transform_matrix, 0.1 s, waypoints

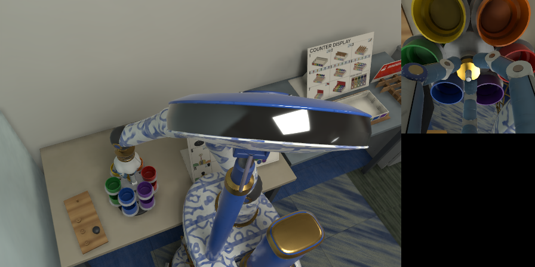R 302 325 197, 0 0 -100, -47 -88 0, 22, tips 0 -18 146, 19 5 146, -15 13 146. Base. Camera -292 381 1298, 51 -28 -82, -39 -92 7
matrix: 0.882 -0.471 -0.002 0.302 -0.471 -0.882 0.004 0.325 -0.003 -0.002 -1.000 0.197; gripper: 0.022; thumb: 0.000 -0.018 0.146; index: 0.019 0.005 0.146; middle: -0.015 0.013 0.146
base: 0.000 0.000 0.000

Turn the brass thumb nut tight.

matrix: 0.882 -0.472 -0.002 0.301 -0.472 -0.882 0.001 0.324 -0.002 0.000 -1.000 0.198; gripper: 0.009; thumb: 0.000 -0.015 0.146; index: 0.014 0.004 0.145; middle: -0.012 0.009 0.145
base: 0.000 -0.001 0.000
